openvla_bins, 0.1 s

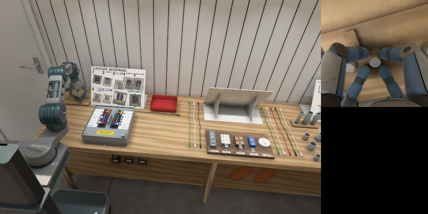R -647 -83 1795, -1 76 65, -42 -59 69, 33, tips 0 -26 157, 26 0 157, 0 26 158, -26 0 158. Base. Camera 1939, 1 -76 -65

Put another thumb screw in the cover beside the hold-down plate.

128 128 128 128 128 128 53 128 128 128 128 128 128 128 128 128 128 128 128 128 128 128
